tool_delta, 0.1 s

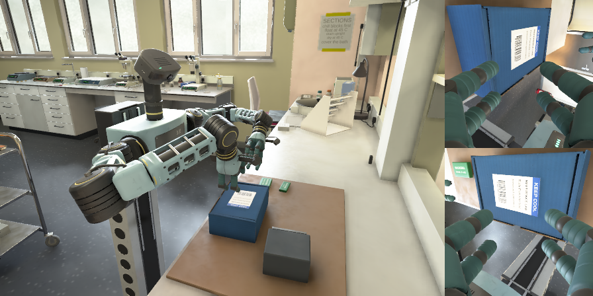R 32 395 757, 17 85 50, -28 53 -80, 50, tips 19 -33 131, 19 33 131, -19 33 131, -19 -33 131. L 110 442 979, -27 56 -78, -19 -83 -53, 40, tips 18 28 131, 19 -28 131, -19 -28 131, -19 28 131. Base. Camera 608, 0 36 93, 100 1 0

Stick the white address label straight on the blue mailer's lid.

done
